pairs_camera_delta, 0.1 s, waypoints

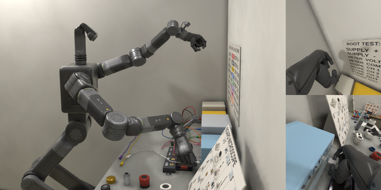R 233 309 1150, 47 87 11, -17 22 -96, 5, tips 18 33 106, 19 60 108, 6 45 63, -10 43 55, -22 42 50. L 352 -266 1552, 47 88 6, -77 44 -46, 9, tips 17 -30 107, 18 -64 108, 7 -44 74, -10 -40 66, -21 -39 59. Base. Camera 1339, -5 -98 -21

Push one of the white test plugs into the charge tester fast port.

R: position x=+5 y=-1 z=+0 rotation rx=-0.1 ry=+0.0 rz=+0.1 grip=-5 thumb thumb_x=+1 thumb_y=+15 thumb_z=-8 index index_x=+2 index_y=-16 index_z=-10 middle middle_x=+0 middle_y=+0 middle_z=+0 ring ring_x=+0 ring_y=+0 ring_z=+0 little little_x=+0 little_y=+0 little_z=+0 | L: grip=-1 thumb thumb_x=+0 thumb_y=+0 thumb_z=+0 index index_x=+0 index_y=+1 index_z=-1 middle middle_x=+0 middle_y=+0 middle_z=+0 ring ring_x=+0 ring_y=+0 ring_z=+0 little little_x=+0 little_y=+0 little_z=+0 | base forward=+0 left=+0 turn_left=+0.0
